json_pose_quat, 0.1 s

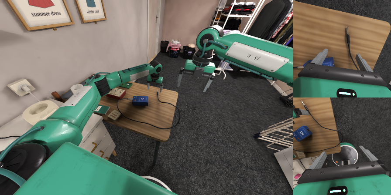R 576 -39 300, 0 0 -100, 0 -100 0, 110. L 757 194 87, 11 1 -99, 1 -100 0, 95. Camera 134 30 590, 68 26 -68, 35 -94 0
{"right": {"position": [0.576, -0.039, 0.300], "rotation": [0.001, 1.000, 0.000, -0.001], "gripper": 0.110}, "left": {"position": [0.757, 0.194, 0.087], "rotation": [0.002, -0.998, -0.002, -0.056], "gripper": 0.095}}

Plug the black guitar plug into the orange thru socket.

{"right": {"rotation": [0.001, 1.000, 0.000, 0.000]}, "left": {"position": [0.774, 0.182, 0.077], "rotation": [0.009, -0.992, -0.103, -0.068]}}
